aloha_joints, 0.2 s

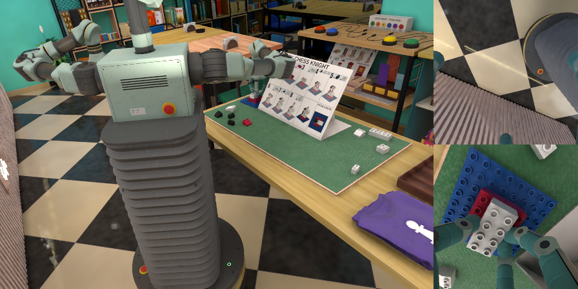R joints 63 53 -60 79 -145 115 -57, 535 -421 59, 1 1 -100, -77 -64 -1, 17, tips 0 -39 146, 4 2 147, -5 2 146. L joints 91 64 -66 132 -125 138 -72, 343 294 252, 0 0 -100, 0 -100 0, 142, tips 0 82 147, 71 -41 147, -71 -41 147. Torso joints 316. Base. Camera -985 -262 702, 85 5 -52, 0 -100 -10
[1.586, 1.114, -1.152, 2.299, -2.185, 2.408, -1.252, 1.00, 0.000, 0.082, 0.147, 0.071, -0.041, 0.147, -0.071, -0.041, 0.147, 1.102, 0.930, -1.050, 1.377, -2.525, 2.003, -0.989, 0.12, 0.000, -0.039, 0.146, 0.004, 0.002, 0.147, -0.005, 0.002, 0.146, 0.316, 0.000, 0.000, 0.000]

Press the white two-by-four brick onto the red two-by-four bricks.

[1.587, 1.113, -1.153, 2.297, -2.186, 2.408, -1.253, 1.00, 0.000, 0.082, 0.147, 0.071, -0.041, 0.147, -0.071, -0.041, 0.147, 1.089, 0.926, -1.047, 1.368, -2.524, 1.988, -0.988, 0.23, 0.000, -0.012, 0.137, -0.028, -0.016, 0.117, 0.027, -0.015, 0.117, 0.316, 0.000, 0.000, 0.000]
